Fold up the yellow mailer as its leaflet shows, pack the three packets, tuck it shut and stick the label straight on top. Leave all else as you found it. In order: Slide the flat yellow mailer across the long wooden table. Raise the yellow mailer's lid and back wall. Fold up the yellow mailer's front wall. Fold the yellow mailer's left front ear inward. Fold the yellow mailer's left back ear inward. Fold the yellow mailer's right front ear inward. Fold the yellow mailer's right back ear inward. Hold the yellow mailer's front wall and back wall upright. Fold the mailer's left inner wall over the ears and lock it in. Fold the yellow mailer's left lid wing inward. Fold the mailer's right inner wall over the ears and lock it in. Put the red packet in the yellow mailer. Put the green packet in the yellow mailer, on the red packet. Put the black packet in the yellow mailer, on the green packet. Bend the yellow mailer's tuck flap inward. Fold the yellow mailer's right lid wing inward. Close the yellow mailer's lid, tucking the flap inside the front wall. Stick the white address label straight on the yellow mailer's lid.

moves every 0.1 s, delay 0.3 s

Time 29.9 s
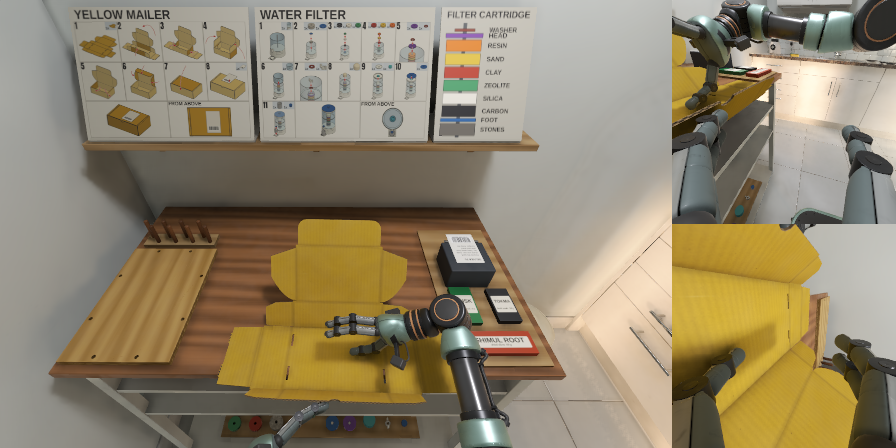C541 R505661333412548503452412500099t500447647i512563647m488563647e557634253 L496666286596516523523499403126t500574646i512431648m488427647e440628199 E500541

Rt500468490 L501495529499500508500i500492497
Rt500467489 L501503529499500508500i500493497
Rt500466489 L502509527499500507500i500498499m500493498
Rt500466488 L502509518499500504500i500502500m500490496
Rt500465487 L501505509i500503501m500489496
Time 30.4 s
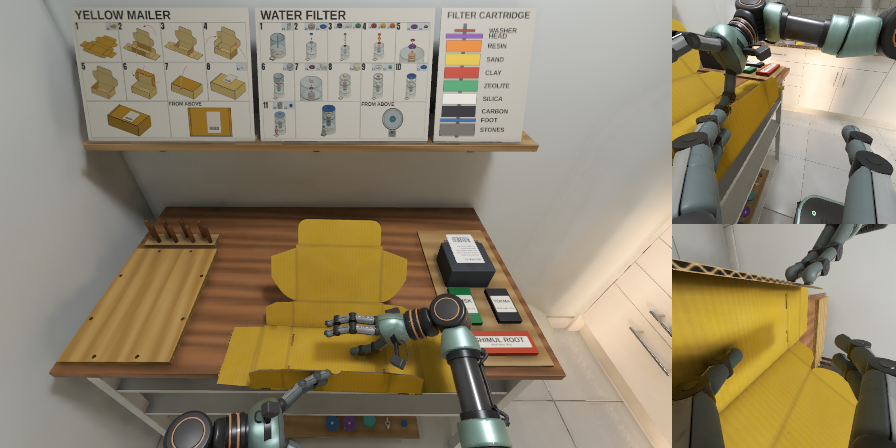C541 R505660333412547503453412500102t500444647i512563647m488563647e557634253 L496659297593528523524500403126t500574646i512426647m488432649e442631206 E500541

Rt500464487 Lm500488495
Rt500464486 Lm500487495
Rt500463486 Li500501500m500486495
Rt500463485 Lm500486495
Rt500463485 Lm500487495
